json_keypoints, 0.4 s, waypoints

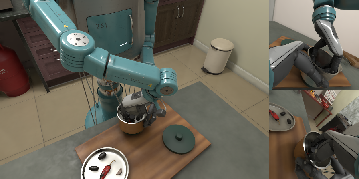R 449 -65 70, 0 0 -100, -67 -74 0, 27, tips 14 26 124, 23 68 125, 6 68 125. L 452 -52 76, 29 -89 -34, -95 -31 0, 96, tips 16 23 118, 22 -104 125, 5 -99 127. Base. Camera 818 -258 633, -62 34 -70, 47 88 0
{"right": {"points": [449.1, -65.2, 189.5, 464.2, -47.4, 69.5, 432.8, -82.2, 69.6], "thumb": [14.5, 26.1, 123.8], "index": [23.4, 67.8, 125.3], "middle": [5.8, 68.2, 125.1]}, "left": {"points": [417.4, 54.9, 116.6, 396.8, -70.1, 75.2, 507.2, -34.7, 75.8], "thumb": [15.8, 22.8, 117.8], "index": [21.8, -103.8, 124.9], "middle": [5.0, -98.9, 126.8]}, "base": [0.0, 0.0, 0.000]}

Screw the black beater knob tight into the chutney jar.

{"right": {"points": [448.7, -65.1, 189.7, 461.5, -50.7, 69.6, 435.4, -79.5, 69.7], "thumb": [15.5, 29.1, 123.8], "index": [23.4, 62.1, 125.3], "middle": [6.5, 62.5, 125.1]}, "left": {"points": [417.9, 54.5, 116.1, 397.7, -70.2, 74.8, 506.7, -35.4, 74.7], "thumb": [14.3, 10.1, 121.6], "index": [20.5, -85.8, 128.5], "middle": [4.7, -90.4, 126.5]}, "base": [0.0, 0.1, 0.000]}
